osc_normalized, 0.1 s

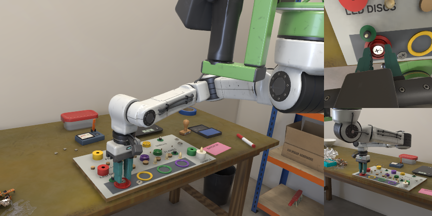R 751 113 785, 0 0 -100, -17 -99 0, 25. Camera 247 626 1234, 56 -77 -29, -79 -60 7

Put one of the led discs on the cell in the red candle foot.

[0.056, 0.012, 0.018, -0.012, 0.049, 0.035, 0.47]
